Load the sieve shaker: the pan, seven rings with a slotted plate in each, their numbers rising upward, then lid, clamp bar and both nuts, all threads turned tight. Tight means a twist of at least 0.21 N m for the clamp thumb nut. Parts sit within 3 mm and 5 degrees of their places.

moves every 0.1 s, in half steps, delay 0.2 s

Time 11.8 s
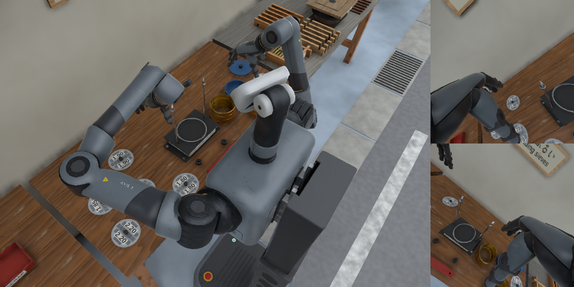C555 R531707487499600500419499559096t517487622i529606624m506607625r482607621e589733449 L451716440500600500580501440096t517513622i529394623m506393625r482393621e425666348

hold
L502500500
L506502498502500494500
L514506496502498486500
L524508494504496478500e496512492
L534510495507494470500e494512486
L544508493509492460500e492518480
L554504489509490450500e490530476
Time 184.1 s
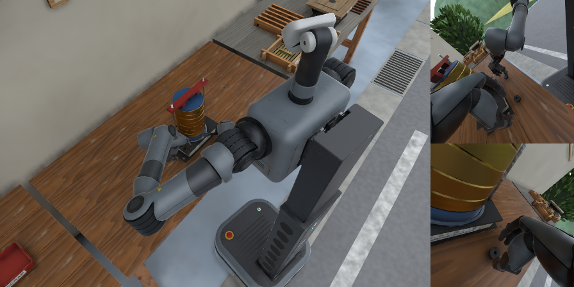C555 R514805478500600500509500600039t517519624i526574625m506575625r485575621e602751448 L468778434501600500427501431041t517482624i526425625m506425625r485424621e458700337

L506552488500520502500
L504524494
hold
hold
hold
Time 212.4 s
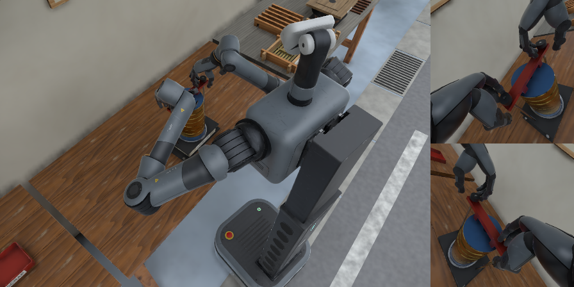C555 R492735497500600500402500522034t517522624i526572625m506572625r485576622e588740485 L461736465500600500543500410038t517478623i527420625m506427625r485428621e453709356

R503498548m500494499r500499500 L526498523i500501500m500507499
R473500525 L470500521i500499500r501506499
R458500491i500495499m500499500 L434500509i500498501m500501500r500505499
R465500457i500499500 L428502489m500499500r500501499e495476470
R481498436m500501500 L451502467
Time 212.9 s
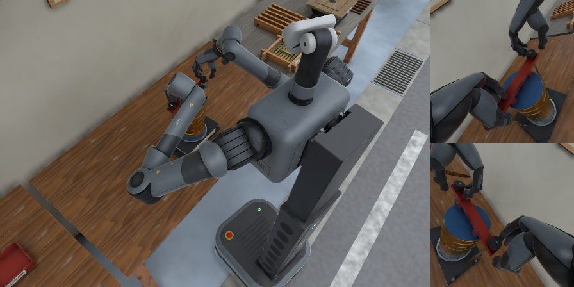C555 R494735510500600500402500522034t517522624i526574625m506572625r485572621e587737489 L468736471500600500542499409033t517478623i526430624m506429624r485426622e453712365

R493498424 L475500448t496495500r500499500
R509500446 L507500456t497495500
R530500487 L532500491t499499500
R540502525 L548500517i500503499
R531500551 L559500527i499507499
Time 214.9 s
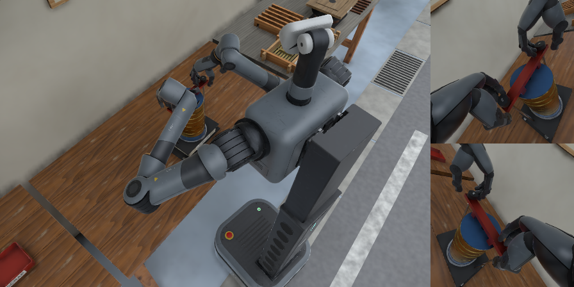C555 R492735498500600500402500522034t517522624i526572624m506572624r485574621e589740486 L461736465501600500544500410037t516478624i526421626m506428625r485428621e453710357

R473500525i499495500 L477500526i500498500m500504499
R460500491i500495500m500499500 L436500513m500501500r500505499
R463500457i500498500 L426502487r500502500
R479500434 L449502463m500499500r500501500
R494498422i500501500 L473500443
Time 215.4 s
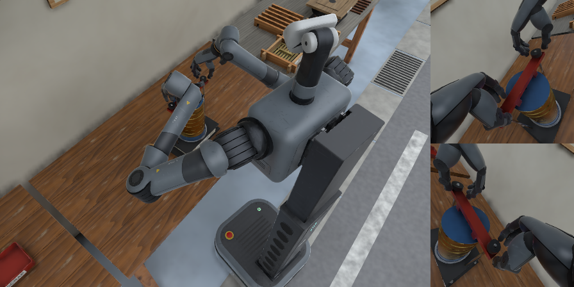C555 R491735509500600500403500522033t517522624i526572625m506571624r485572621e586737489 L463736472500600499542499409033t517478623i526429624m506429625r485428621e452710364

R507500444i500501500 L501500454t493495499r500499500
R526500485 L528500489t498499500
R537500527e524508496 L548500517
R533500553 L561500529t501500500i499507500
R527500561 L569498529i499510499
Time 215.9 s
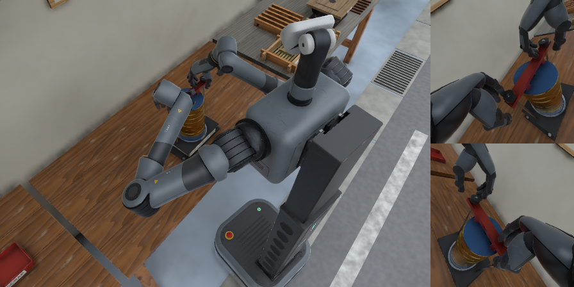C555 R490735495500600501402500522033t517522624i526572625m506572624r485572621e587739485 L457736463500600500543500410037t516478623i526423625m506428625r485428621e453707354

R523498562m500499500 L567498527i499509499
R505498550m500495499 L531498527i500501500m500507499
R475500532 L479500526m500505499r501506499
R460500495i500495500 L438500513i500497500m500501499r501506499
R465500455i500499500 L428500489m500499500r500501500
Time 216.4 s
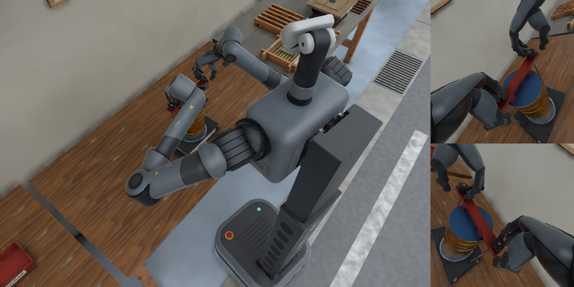C555 R494735508500600500402500522036t517522624i526575625m506572625r485572621e589738488 L469736470501600500543499410033t517478623i526431624m506427625r485424621e453712364

R485498454 L457500473i500499500m500499500
R510498482 L493500474
R516500506 L510500482t491495499
R510502510 L512502496t497498500
R506502508 L508500504t499500500
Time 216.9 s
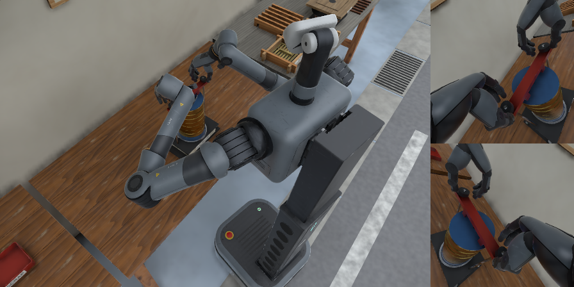C555 R490735504500600500403500522034t516521624i526572625m506572624r485572621e586738487 L459736468501600500543499410036t519480624i526428625m506428624r485428621e452709359

hold
R504498500 L504498500t501500500
L500500500
R500500500
Re510492516
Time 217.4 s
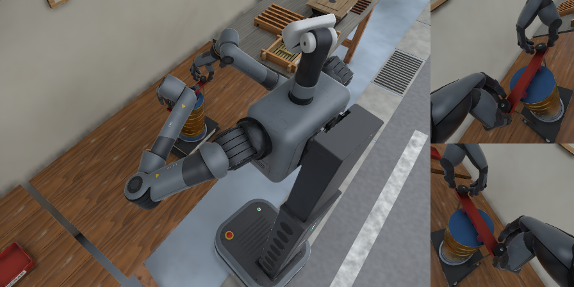C555 R491735505500600500402500522033t517522624i526572625m506572624r485572621e587738487 L460736468501600499543499410034t516478623i526428625m506428624r485428621e453709359

Re527472547
R500498502e541454567
Re543442571
Re541436569
R500500500500500502500e537430563
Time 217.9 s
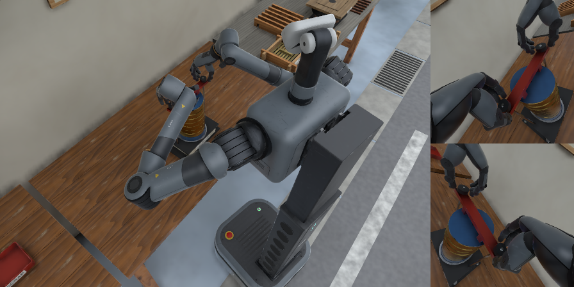C555 R491735505500600500402500522033t517522624i526572625m506572624r485572621e592732496 L460736468501600500543499410034t517478623i526428625m506428624r485428621e453709359

R500498500e533426557
Re527420551
R500498502e521418544
Re517416538
Re511418530
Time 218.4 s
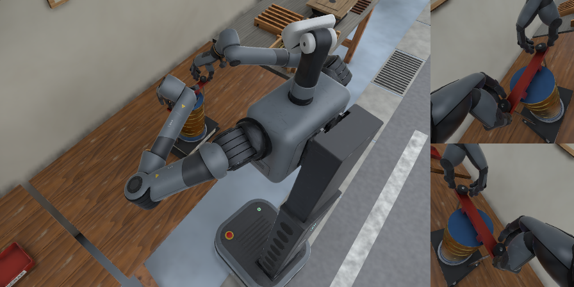C555 R491735505500600501402500522033t517522624i526572625m506572624r485572621e601713512 L460736468501600500543499410034t517478623i526428625m506428624r485428621e452709359

R500498500e510418524
Re506418520
Re502418516
R500498500e500424510 Le498494498
Re496428506 Le498490500
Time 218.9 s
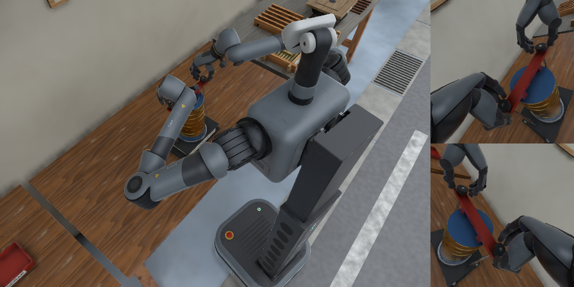C555 R491735505500600500402500522033t517522624i526572625m506572624r485572621e604690520 L460736468501600500543499410034t517478623i526428625m506428624r485428621e452709359

R500498500e494430502
R500498500e494434500
R498496500500500502500e488436496
Re488434494
Re482436490
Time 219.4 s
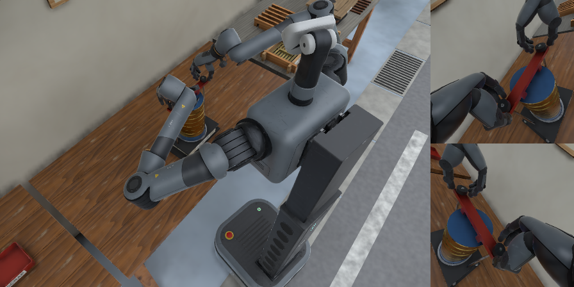C555 R492735505501600500403501522033t517522624i526572625m506572624r485572621e603670521 L460736468501600500543499410034t517478623i526428625m506428624r485428621e452709359

Re482438488
Re480440486
Rt500504500i500496500m500497500r500497500e480446484 Lt500497500i500503500m500503500r500503500
R500498500500502500500t500506500i499494500m500495500r500496500 L502500500500502500500t500495500i500505500m500504500r500505500
Rr500496500 L502500500500504500500m500504500
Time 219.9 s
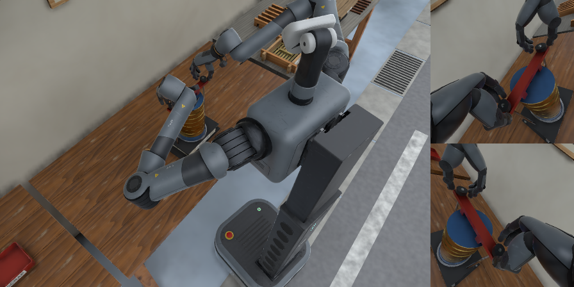C555 R491735505500600500403500522033t517522624i526572625m506572624r485572621e598653519 L460736468501600500543499410034t517478623i526428625m506428624r485428621e452708359

R500500500500504500500t500500499i499494500m500495500r500496500 Lt500496500i500505500m500504500r500505500
Ri499494500m500495500r500496500 L500500500500502500500t500496500i499505500m500504500r500505500
R498500500500502500500i500499499m500495500r500496500 Lt500499500i500501500m500499500r500505500
R500500500i500500499m500495500r500496500 L500500498500502500500t501487497i499508498m500503499
R502500500500502500500m500495500r500496500 L500500498500504500500t503473490i499515494m500507497
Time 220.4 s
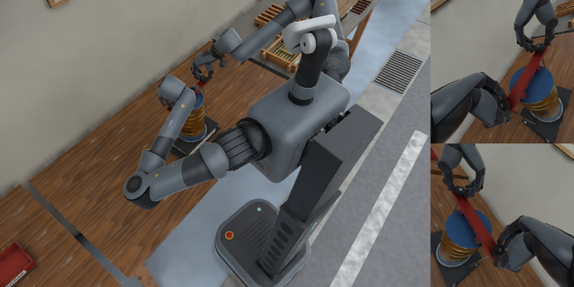C555 R491735505500600500403500525025t516523624i525565625m506565625r486566621e597650518 L461736468501600500541499409024t517474624i525433625m506433625r486435621e452709359

R502500500500506500500t501508499i500495499m500498499r501494500 L500500500500506500500t503469488i499518494m500509497
R500500500500518500500t502522495i499487496m500495497 L498500500500516500500t502477491i499515495m500507497
R500500498500530500500t503528492i499483495m500493496 L498498500500530500500t503474490i499517494m500509497r500502500
R500500500500538500500t503526492m500492496e482500500 L498498502502540500500t503471488i498519493m500511496
R500500500500544500500t505526492i499483495m500490496r500498500 L500498502502544500500t502468486i498522492
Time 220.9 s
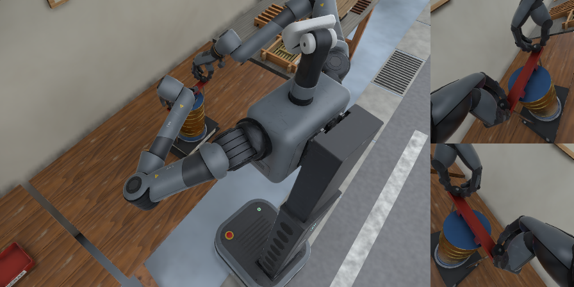C555 R491735505500600500405500531022t516524623i525564624m506562625r486559621e596651518 L461736468501600499534499406020t517470623i525434625m506433624r486438621e452708358

R500498500500546500500t507527491i499483494m500489496 L500498500500546500500t501466485m500511496
R500500502500546500500t509531489i498481493m500488495 L500498502500546500500i498522492m500511496
R500500502500546500500t510534487i498479492m500487495 L500498502500546500500t499468485
R500500500500544500500t511536485i498478491m500487494e466498495 L500500502502544500500
R500500500500532500500 L500500502502534500500
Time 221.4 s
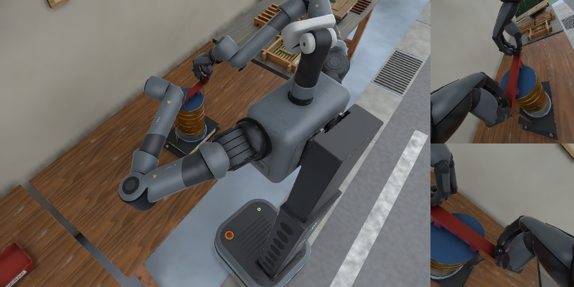C555 R491735505500600500425500566019t512526623i525562625m506562625r487556621e590652518 L460736468500600499495499400018t522469623i525435624m506435624r486440621e451703355

R500500500500520500500t513535486 L500498502500524500500t495468485
R500500500500516500500 L502498502500518500500
R500500500500516500500t515535486 L502500502500516500500
R500500500500500500500 L500500500500500500500t493468486
hold
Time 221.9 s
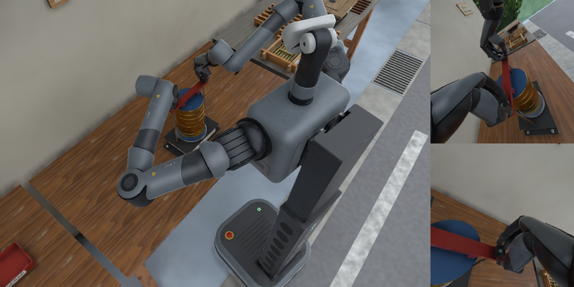C555 R491735505500600500446500584018t510527622i525562625m506562625r487556621e584652517 L460736468500600500468500405017t524469623i525435624m506435624r486440621e450701357

Rt516534486
Rt506528488i499482493m500487496r500497500 L500500502t493468485
Rt506529487m500487495r500496500
Rt506530486i498481492 Lt496471488i499519493m500509497
R500510498498514500500 Lt496486496i499509498m500504499
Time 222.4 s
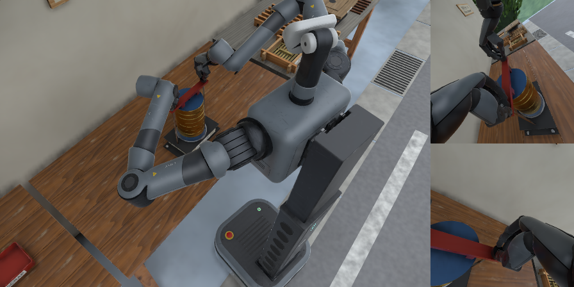C555 R492734506500600500445500584008t515534621i524557623m506559624r487556621e584652517 L461736468500600500469500405018t522469623i525435624m506435624r486440621e450701357

R500510498498532500500 L498498502t501500500i500499500m500501500
R500508498498542498500 Lt500501500m500499500r500499500
R502508498498546498500e456500487 Lt500501500i500498500m500498500r500498500
R502508496498548498500 L500498500t499502500i500498500m500498500r500497500
R502508496498548498500 L500498500t499503500i500496500m500496500r500495500
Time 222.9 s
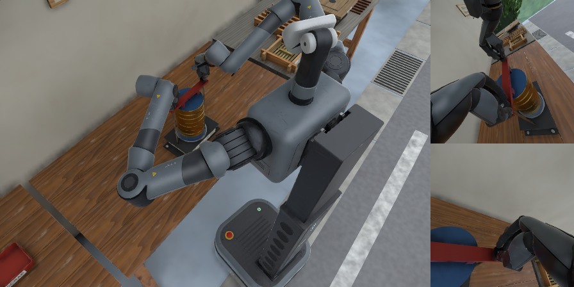C555 R491734506499600500459499591007t512534622i524556624m506559625r487552621e580652516 L461736468500600500469500405020t523470623i525434625m506434625r486440621e449701357

R502508496498548500500 Lt496511500i501492500m500492500r499487500
R504508496498548500500 Lt494511500i501494500m500493500r499489500
R504508494496548500500t513531486e464506485 Lt495507500m500496500r499492500
R500500498500492500500e506498502 Lt497502500
Lr500499500
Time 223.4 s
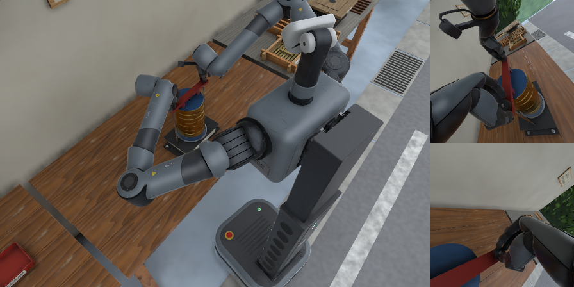C555 R491734506500600501505499600006t507534621i524554623m506560625r487552621e569654513 L460735468500600500468500405037t520479623i526426625m506426625r485428621e449701357

Lt499499500
R500500500
hold
R500500500500504500500
R500500500500520500500
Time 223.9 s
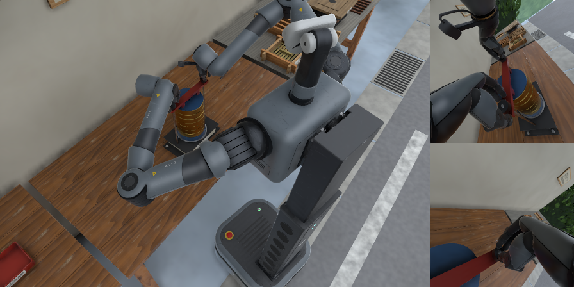C555 R491734506500600502501498600007t508534621i524555624m506560625r487552621e570653513 L461735468500600500468500405040t517481623i526425625m506425625r485426621e449701357

R500500500498538500500
R500500498498546500500
R500500496500546500500
R502500494500532502500
R502500494498518502500
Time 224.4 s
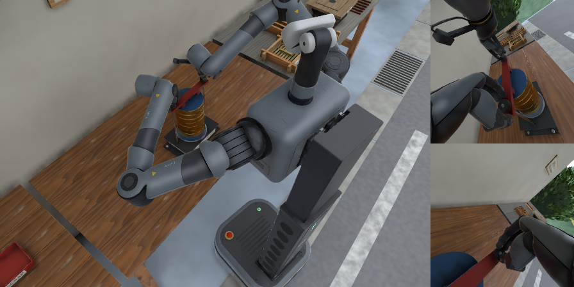C555 R491734507500600502519498598006t504534621i524553623m506560624r487552621e565655512 L460736468500600500468500405039t517481623i526425625m506425625r485426621e449701357

R500498496500494500500
R500498496500490498500
hold
hold
hold
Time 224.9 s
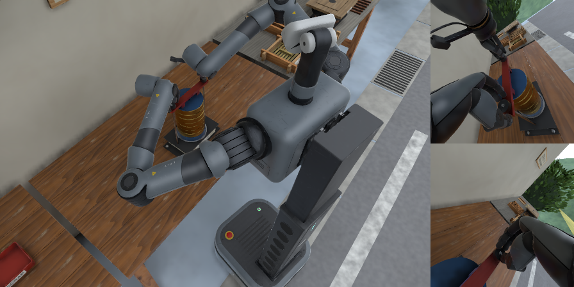C555 R491734507501600503532497595005t503534620i524553623m506560624r487552621e563656511 L460735468500600500468500405039t517481623i526425625m506425625r485426621e449701357

Rt517529488i499487493m500488495r500502500 L500476498t500504500i500496500m500496500r500496500
R502496498t515515496i500499498m500498498r499510501 L498456496500498500500
Rt513493502i501515501m500510500r498520501 L488454492500490500500
R500492498t512482503i502521502m500515500r498523500 L476464484500482500500
R498474502t511478503i502521502m500518501 L467478467500474500500
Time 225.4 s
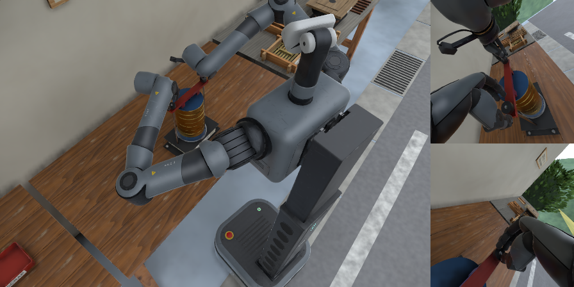C555 R491734507501600503532497595006t503534620i524553623m506560624r487555621e563656511 L460731468500600500468500405044t517483623i526423625m506423625r485423621e449699357

R502462502500500500500t505484502i501515501r499509499 L459492453500466500500
R514462506500492500500t502494500i501507500 L459498445500462500500
R528468515498482500500 L461500441498462500500
R541480527498474502500t500501500 L465502441498464500500
R551494537498466502500e584484524 L467502443500466500500
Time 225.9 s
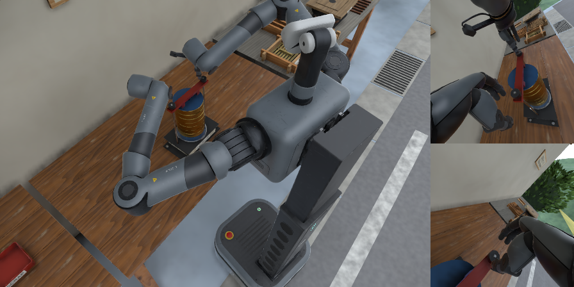C555 R492727507501600503530497595047t517514624i526578625m506578624r485578621e566653511 L451725458500600501495501400047t517485623i526422625m506421625r485422621e451692345

R557504541498462500500e596488522 L471502453500470500500
R559504541498462500500e600496518 L477502464498476500500
R559504541498464500500e604500512 L486500480
R557504541498466500500 L496500494
R547504535500470498500
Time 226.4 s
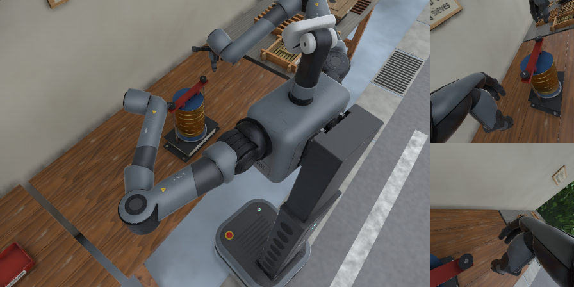C555 R506725516499600501499499600047t517515624i526579625m506579624r485578621e590649517 L442726444500600501525501403047t517485623i526422625m506421625r485422621e459683331

R537504527500476498500
R520502514500486500500
hold
hold
hold
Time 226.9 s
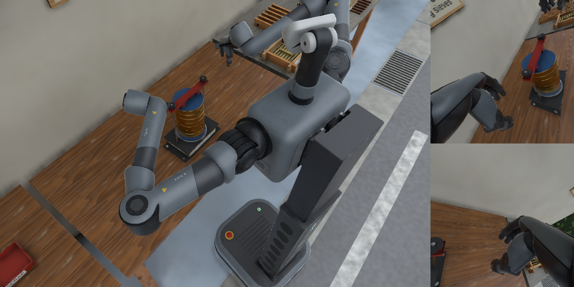C555 R517726524500600500475500597047t517515624i526579625m506579624r485578621e610651517 L442726444500600500526500403047t517485623i526422625m506421625r485422621e459682330

hold
hold
R496498496500494500500t500501500i500499500m500499500r500496500
R486498492500486500500t500510499i500495500m500498500
R478498486500476500500t500502500i500498500r500499500
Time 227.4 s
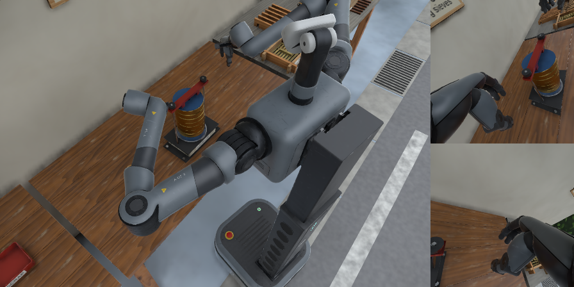C555 R517726524500600500474500597047t517515624i526579625m506579624r485578621e610651517 L441726444500600500526500403047t517485623i526422625m506421625r485422621e459682330

R474498479500470500500t500507499i500496500m500498500r500499500
R472498477500466500500t501519496i499489498m500493499
R470498477500464500500t500502500i500498500m500499500
R468496477500464500500t500495501i500502500m500499500e494496500
R468496477500464500500e490492498
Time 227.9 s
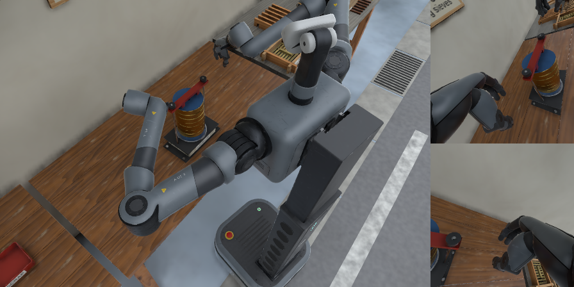C555 R511725520500600500453500588033t517524623i526573624m506575624r485575621e610651517 L441726444500600500526500403047t517485623i526422625m506421625r485422621e459682330

R470498477500466502500
R470498477500466502500
R470498477500464500500
R470498479500464500500
R470500479500466500500
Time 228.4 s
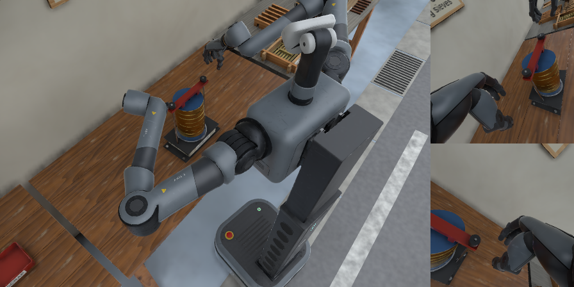C555 R502725514499600500426500567038t517520624i526575624m506574624r485575621e607651517 L441726443500600500526500403047t517485623i526422625m506421625r485422621e459682330

R472502477500466500500
R474506477500466502500
R476510480500466502500
R482510486500472500500e484496500
R488510488498480500500
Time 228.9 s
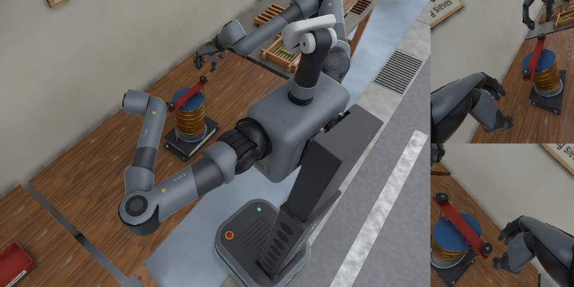C555 R495725508500600500409500542038t517520624i526575624m506574624r485575621e603651518 L441726444500600500526500403047t517485623i526422625m506421625r485422621e459682330

R492506492500488500500
R498504498500496500500
R500500500
hold
hold
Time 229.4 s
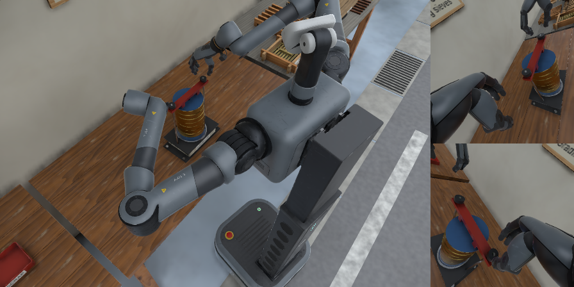C555 R491727505500600500403500523038t517520624i526575624m506574624r485575621e600651518 L441726443500600500526500403047t517485623i526422625m506421625r485422621e459682330

R504512498
R508524496
R506528496
R502526498
R500524500
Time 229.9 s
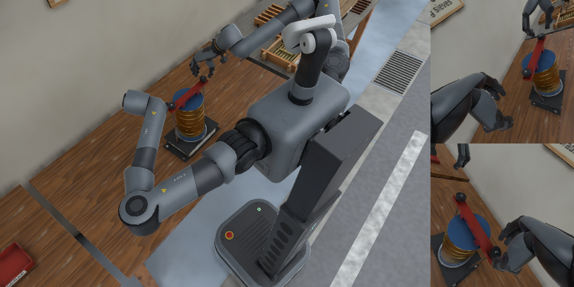C555 R492731504500600500403500523038t517520624i526575624m506574624r485575621e601652518 L441726443500600500526500403047t517485623i526422625m506421625r485422621e459682330

R500524500
R500516500
R500508500
R500502500
hold
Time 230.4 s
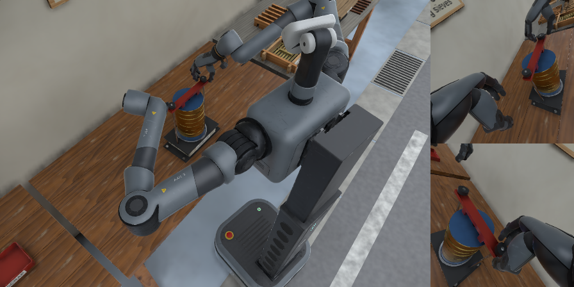C555 R492736504500600499403500524038t517520624i526575624m506574624r485575621e600656520 L441726444500600500526500403047t517485623i526422625m506421625r485422621e459682330

hold
Rt500505500i500496500m500496500r500495500
hold
Rt500505500i500496500m500496500
Rt500504500i500496500m500496500r500496500
Rt500504500i500496500m500496500r500496500
Rt500504500i500496500m500496500r500496500
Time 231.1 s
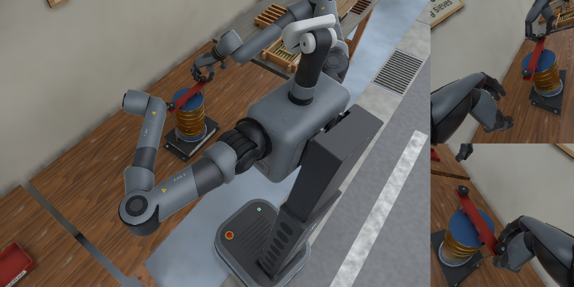C555 R492736504499600499403500523030t517524624i526571624m506571624r485570621e599657520 L441726444500600500526500403047t517485623i526422625m506421625r485422621e459682330

Rt500504500i500496500m500501500r500496500
Rt500501500i500496500r500496500
Rt500506498i500497499m500498499r500496500
Rt502519494i499490497m500493498
Rt502522493i499489497m500492498
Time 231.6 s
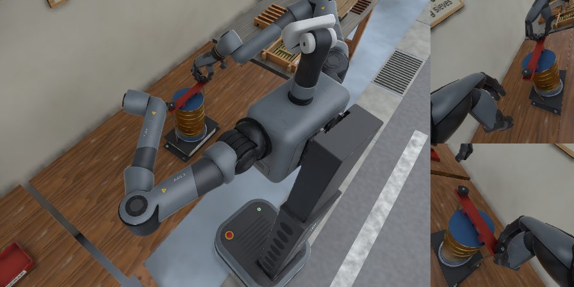C555 R492736504499600500403500523024t517528624i525567625m506570625r486565621e599657520 L441726444500600500526500403047t517485623i526422625m506421625r485422621e459682330

Rt502518494i499490497m500494498
Rt502521493i499488497m500493498
Rt503524491i499486495m500491497
hold
Rt503525491i499486495m500490497r500499500
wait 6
R500500500500514500500
R500500500500530500500
R500500502500536500500t504525491e488504502
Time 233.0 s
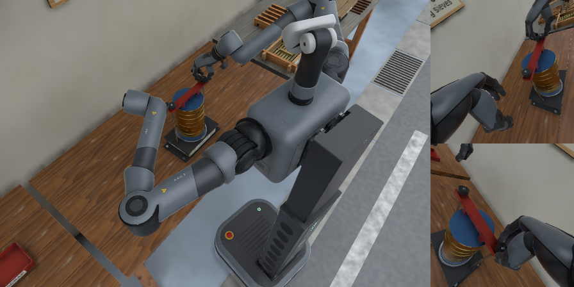C555 R492736504499600500403500523020t517530623i525565624m506568624r486561621e599657520 L441726443500600500526500403047t517485623i526422625m506421625r485422621e459682330

R500500502500538500500t506527490i499485496
R502498504500538500500t508530488i499484495m500488496
R502498504500538500500t510534485i499482493m500487495
R502500506500540500500t512535484i498481493m500485495
R504498506500538500500t514535484
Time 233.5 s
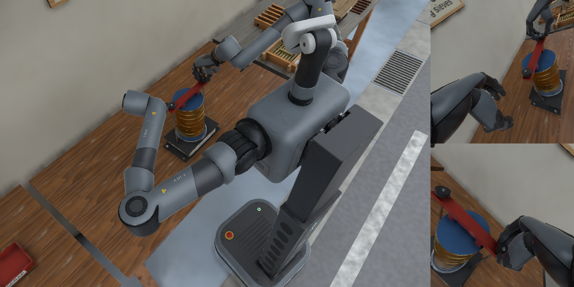C555 R492736503499600500415500552019t511531623i525564624m506569625r486561621e596659520 L441726443500600500526500403047t517485623i526422625m506421625r485422621e459682330

R504500502500488500500t517535484i499483493
hold
hold
R502500502
Rt515535484i498481493m500485494
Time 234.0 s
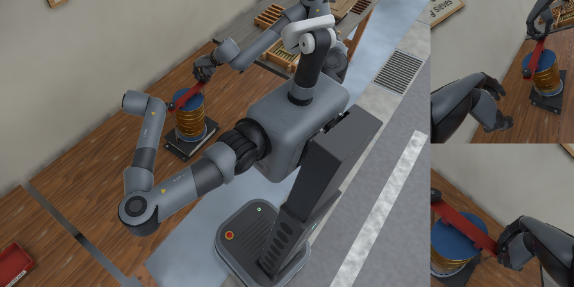C555 R492737503499600500419499558019t511531622i525564624m506569625r486561621e595660520 L441726443500600500526500403047t517485623i526422625m506421625r485422621e459682330

Rt510522493i499489497m500490497 L500500498
R502498502t502504499i500498499m500498499
Rt500499500i500501500m500501500r500501500
R500498502t500499500i500501500m500501500r500502500
R502490502t501499500i500502500m500502500r500503500
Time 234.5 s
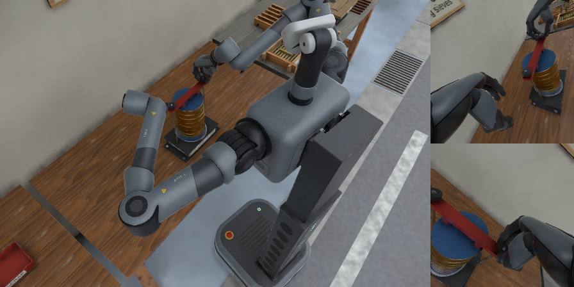C555 R492736503499600499419499558020t511531623i525565624m506570625r486561621e595660520 L441726443500600500526500403047t517485623i526422625m506421625r485422621e459682330

R502476502t501498500i500503500m500502500r500503500
R504456504t503491500i501508500m500507500r499510500e512470494
R506434512t504486500i501513500m500510499r499511500e520458490
R512426522t504488500i501510500m500507499r499512500
R521440530500502498500t503494500i500504500m500502499r499508500
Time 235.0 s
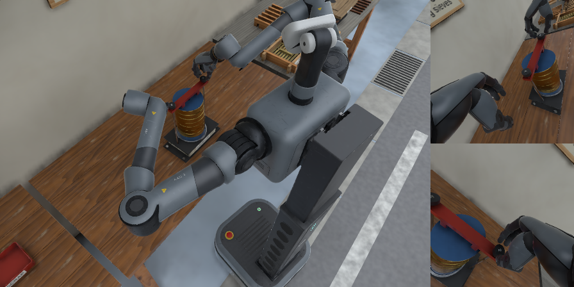C555 R492733504499600499419500559026t511528623i525568624m506573625r486564621e596657520 L441726443500600500526500403047t517485623i526422625m506421625r485422621e459682330

R535464539m500498500
R551492547
R565516551500502498500
R573528551
R571530545500502498500e568506483
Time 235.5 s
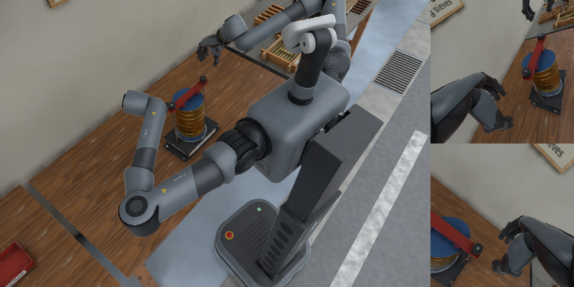C555 R500719513500600500420500560046t516515623i526578624m506579624r485578621e608651517 L441726443500600500526500403047t517485623i526422625m506421625r485422621e459682330

R559524535t501500500i500501500
R540516525
R518510512
hold
hold
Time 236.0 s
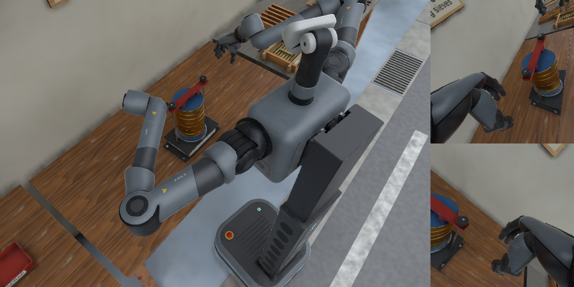C555 R516725524500600500421500561046t517515623i526578624m506578624r485578621e624653513 L442726443500600500526500403047t517485623i526422625m506421625r485422621e459682330

hold
hold
hold
hold
hold
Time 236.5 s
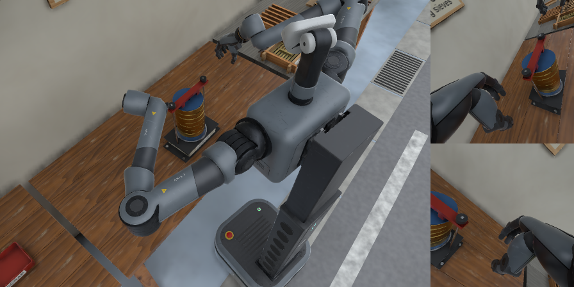C555 R517726524501600500421501561046t517515623i526579624m506578624r485578621e625653513 L441726443500600500526500403047t517485623i526422625m506421625r485422621e459682330

hold
hold
hold
hold
hold
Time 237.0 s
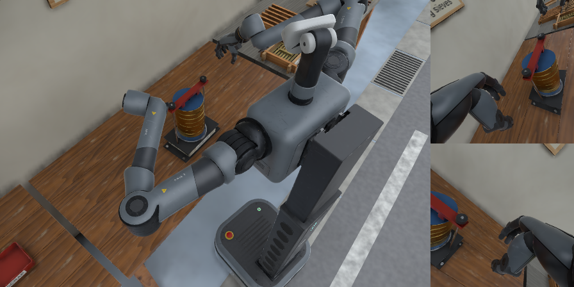C555 R517726524501600500421501561046t517515623i526579624m506578624r485578621e625653513 L441726443500600500526500403047t517485623i526422625m506421625r485422621e459682330

done
